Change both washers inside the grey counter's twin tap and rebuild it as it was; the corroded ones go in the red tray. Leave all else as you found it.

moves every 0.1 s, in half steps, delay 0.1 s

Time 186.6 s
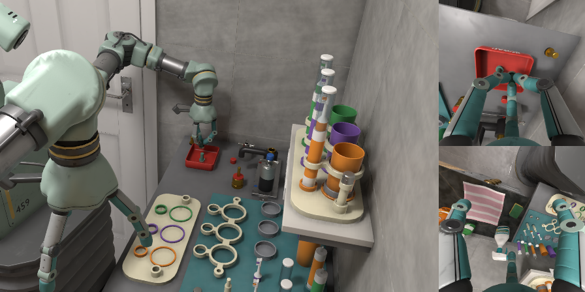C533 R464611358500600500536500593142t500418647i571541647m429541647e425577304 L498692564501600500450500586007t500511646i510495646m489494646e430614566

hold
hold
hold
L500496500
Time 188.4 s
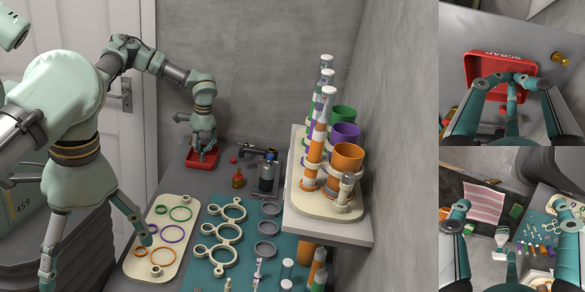C533 R463611358500600500536500593142t500418647i571541647m429541647e425577304 L498701564500600500450500586010t500513647i511494647m488494647e432616566

Lt500504500i503498500m496498500
Lt500506500i506496500m495497500
L497498500
hold
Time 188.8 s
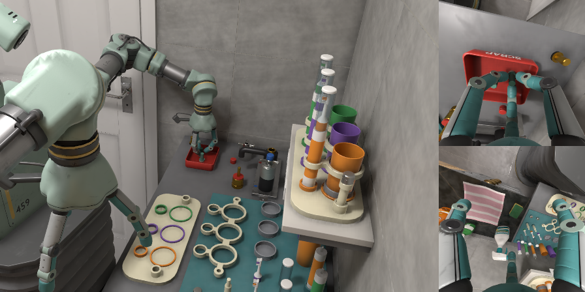C533 R463611358500600500536500593142t500418647i571541647m429541647e425577304 L498701564500600500450500586020t500518647i515492647m484491647e432616566

L497494500
L497476500
L495452504502500499500
L483430525503500498500
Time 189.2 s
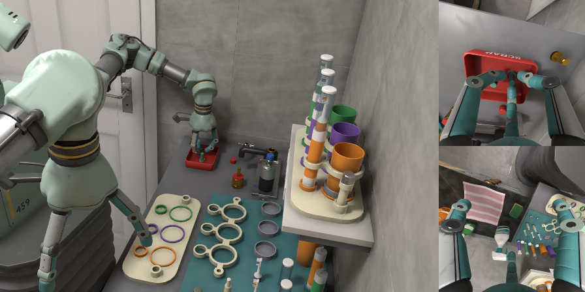C533 R463611358500600500536500593142t500418647i571541647m429541647e425577304 L498700564500600500450500586024t500520647i518490647m482490647e432616566

L468422551505500494500e450480502
L450442581507500492500e432488502
L440472598509500491500e431494501
L444506590507500492500
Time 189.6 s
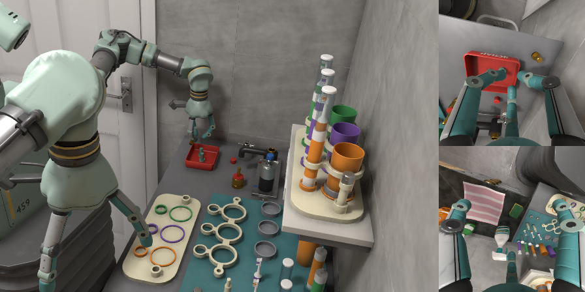C533 R463611358500600500536500593142t500418647i571541647m429541647e425577304 L494690572503600502450499586024t500520647i518490647m482490647e425613566

L458526571505500494500
L475526540504500495500
hold
hold
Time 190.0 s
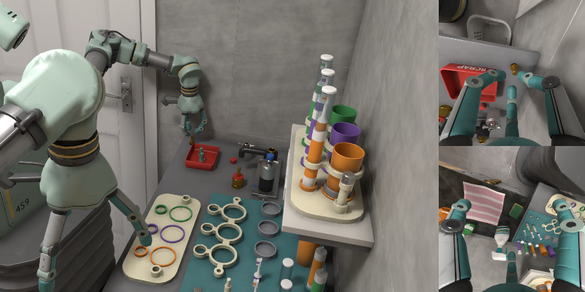C533 R463611358500600500536500593142t500418647i571541647m429541647e426577304 L488693583506600505450499586024t500520647i518490647m482490647e418614566

hold
hold
hold
L500516503
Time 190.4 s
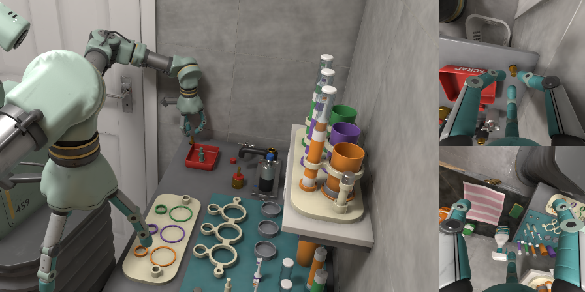C533 R463611358500600500536500593142t500418647i571541647m429541647e425577304 L488694583507600506450498586024t500520647i518490647m482490647e418614566

L502534506
L505546506
L505542506t500495500i496502500m504502500
L502530503i495503500
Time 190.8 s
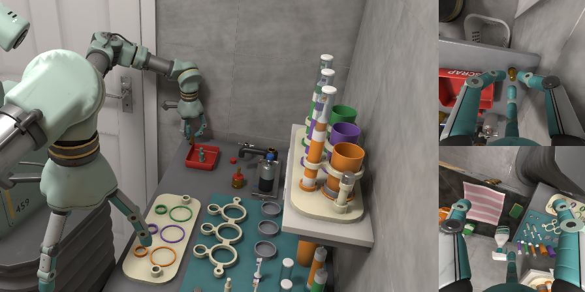C533 R463611358500600500536500593142t500418647i571541647m429541647e425577304 L488699584507600506450498586024t500520647i518490647m482490647e419616567

L500516503t500495500i495503500m504502500
Lt500495500i495503500m505503500
Lt500495500i495503500
Lt500495500i495503500m505503500
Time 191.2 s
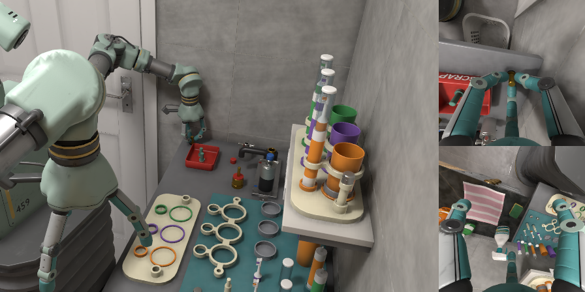C533 R463611358500600500536500593142t500418647i571541647m429541647e425577304 L489702585507600506450498586012t500513647i512493647m487493647e421617567

Lt500499500m501500500
Lt500497498i495503497m505503497
Lt500493496i491505494m509505494
L499494498
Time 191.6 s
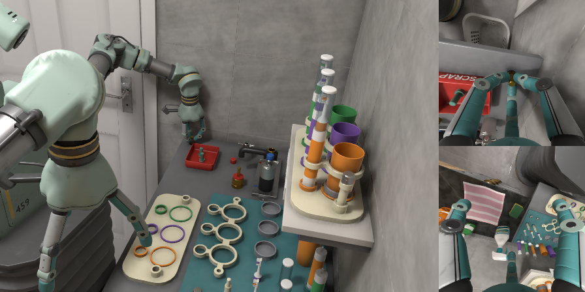C533 R463611358500600500536500593142t500418647i571541647m429541647e425577304 L489702585507600506450498586009t500512647i510494648m489494647e421617567

L502478496500496500500m508504496
L511458492500492500500
L536442481498482501500e527492500
L566432469500472503500m508505496
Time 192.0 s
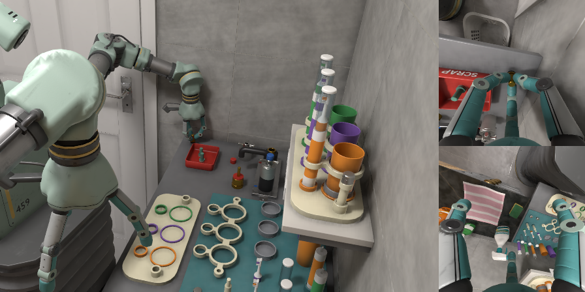C533 R463611358500600500536500593142t500418647i571541647m429541647e425577304 L490699585506600506448498585008t500511647i510494647m489494646e421616567

L595432458498464504500i491505495
L611436451498458504500
L619442445497458502500m509505495
L620446444498456501500t500493496
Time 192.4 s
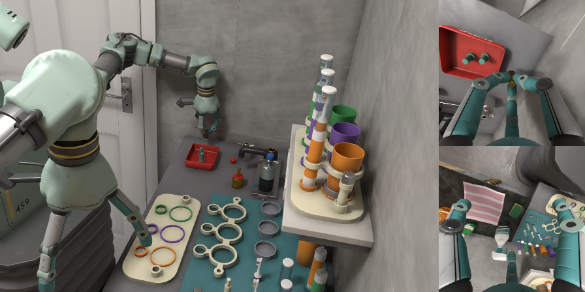C533 R463611358500600500536500593142t500418647i571541647m429541647e425577304 L504689579503600506433498574007t500511647i510494647m489494646e431615566

L622450443498456501500i490505494
L622454443500456500500
L624458442500456500500m510506495
L625462441500458500500
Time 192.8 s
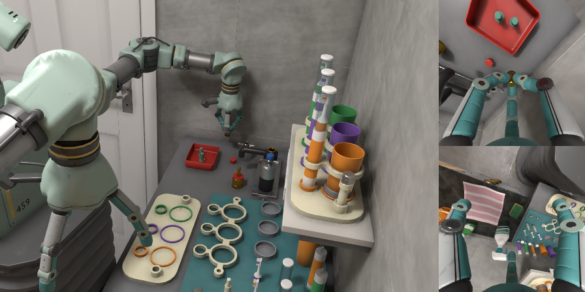C533 R463611358500600500536500593142t500418647i571541647m429541647e425577304 L523682571501600505418498557007t500511646i510494647m489494646e449617563

L627466440500458500500t500492496i490506494
L628472441500458500500i489506494m510506494
L625484441502456499500e640514407
L620496444500458497500m511506494e633504398
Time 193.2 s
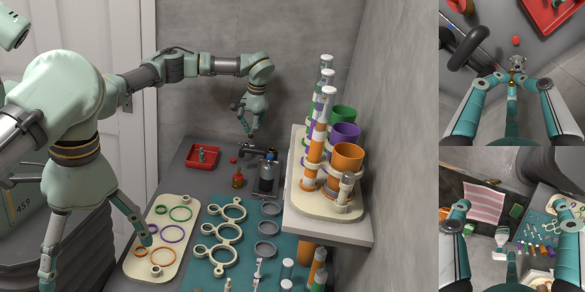C533 R464611358500600500536500593142t500418647i571541647m429541647e425577304 L543678562500600505407498537007t500511646i510495647m489494646e470621554

L593516454500464497500e609506408
L564528468500474497500e576514427
L531528485
hold
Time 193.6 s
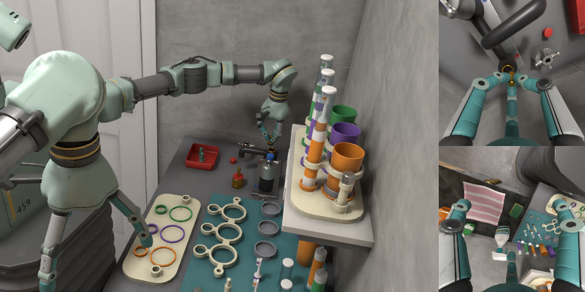C533 R464611358500600500536500593142t500418647i571541647m429541647e425577304 L558680555499600505402498519007t500511646i510495647m489494646e487622540

L500506497502498499500
hold
hold
hold
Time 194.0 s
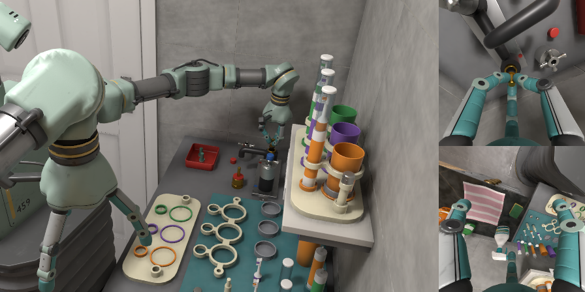C533 R463611358500600500536500593142t500418647i571541647m429541647e425577304 L559682555500600505401499517007t500511646i510495647m489494646e489624538

hold
hold
L494498499t500489494i485508490m514509491
L494502499t500488494i484509490m515509491
L495506496
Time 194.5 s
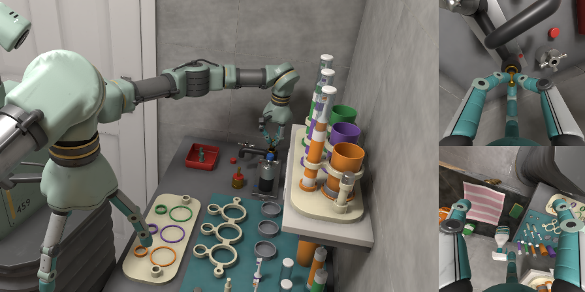C533 R463611358500600500536500593142t500418647i571541647m429541647e425577304 L559682555500600505401499517007t500511646i510495647m489494646e489624538

L495508496m516509490
L498508497
L496508498
L497508500
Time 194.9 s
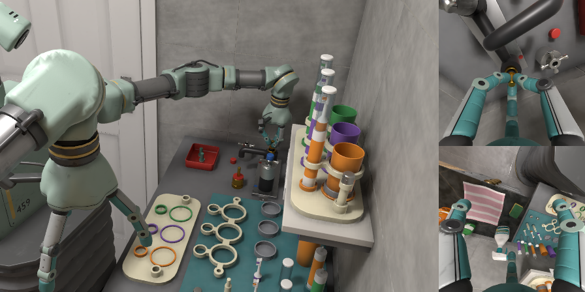C533 R463611358500600500536500593142t500418647i571541647m429541647e425577304 L559684555499600505401499517006t500510646i510495646m489494646e489624538

L496510498
L496510498
L496510498
L496506498
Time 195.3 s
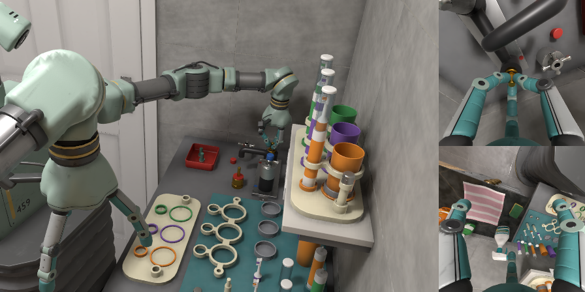C533 R463611358500600500536500593142t500418647i571541647m429541647e425577304 L559686555500600505401499517006t500510646i510495646m489494646e489625538

hold
hold
hold
hold
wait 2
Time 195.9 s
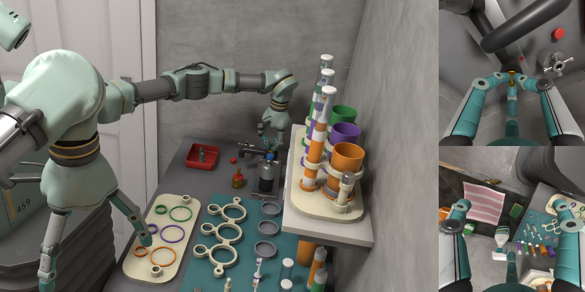C533 R463611358500600500536500593142t500418647i571541647m429541647e425577304 L559687555500600505401499517006t500510646i510495646m489494646e489626538

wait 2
Lt500494497i492504496m508505496
Lt500499500i499500500m501500500
L495494496t500502500i501499500m499499500
Lt500503500i502499500m498499500
Lt500504499i503498499m497499499
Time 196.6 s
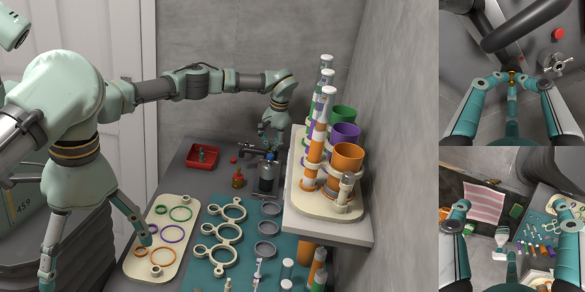C533 R463611358500600500536500593142t500418647i571541647m429541647e425577304 L559687555500600505401499517010t500512647i511494647m488493647e489626538

L496492498t500499499i499501499m501501499
L494472499500502500500t500507500i507496500m494496500
L492448496500504500500t500515500i514492500m487492500
L477418479500514500500t500516501
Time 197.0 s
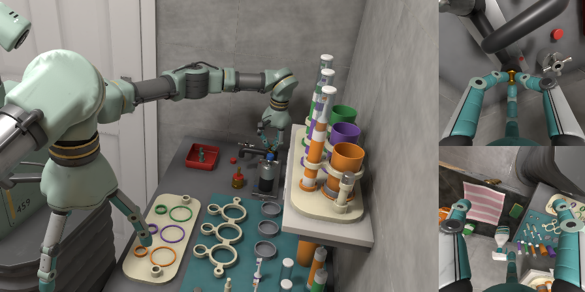C533 R463611358500600500536500593142t500418647i571541647m429541647e425577304 L559686554499600505402499517017t500516646i514492646m485492646e489625538

L457402457498522501500
L432412428498530501500
L410434410498532501500
L397470397497534502500
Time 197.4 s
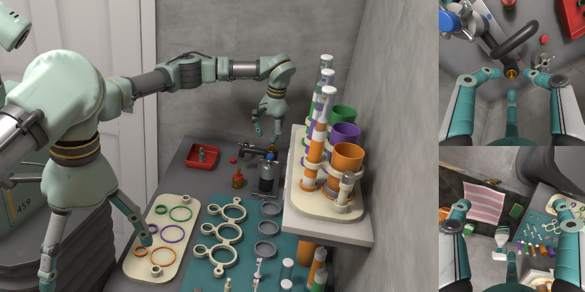C533 R463611358500600500536500593142t500418647i571541647m429541647e425577304 L553673548500600505404499528044t500530647i526485646m474485646e483620544

L394500392494534502500
L397538397494534502500
L409564406494534502500
L431582429494530502500
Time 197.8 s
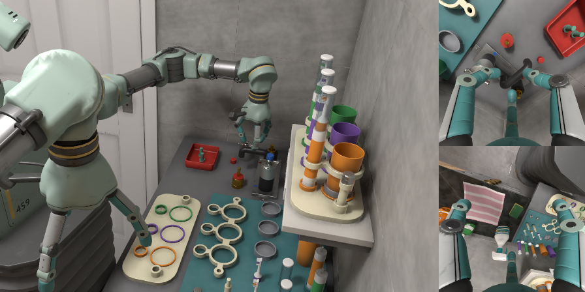C533 R463611358500600500536500593142t500418647i571541647m429541647e425577304 L538673532501600504411499545045t500530647i526485646m474485646e472620553

L453582453493524500500
L474560474494516502500
hold
hold
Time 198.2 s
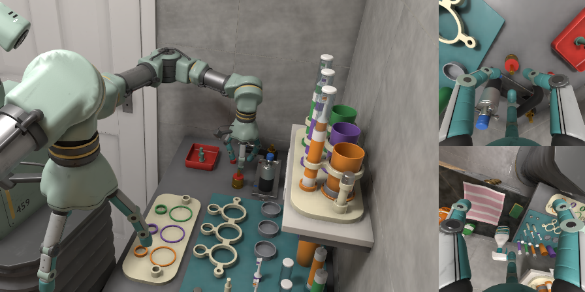C533 R463611358500600500536500593142t500418647i571541647m429541647e425577304 L531685525500600501417500556045t500530647i526485646m474485646e467621555

hold
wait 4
L498498501
hold
hold
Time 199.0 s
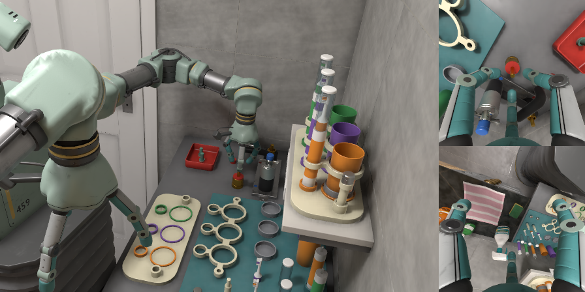C533 R463611358500600500536500593142t500418647i571541647m429541647e425577304 L530686524500600500418500557045t500530647i526485646m474485646e467621555

hold
hold
L496522498
L496546498
L494566499
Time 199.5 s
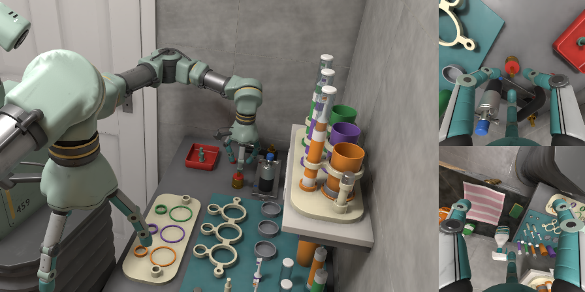C533 R463611358500600500536500593142t500418647i571541647m429541647e425577304 L531686525500600500418500557045t500530647i526485646m474485646e467621555

L494568499
L494562499
L496554498t500495500i497502500m503501500
L497536500i496502500m503502500
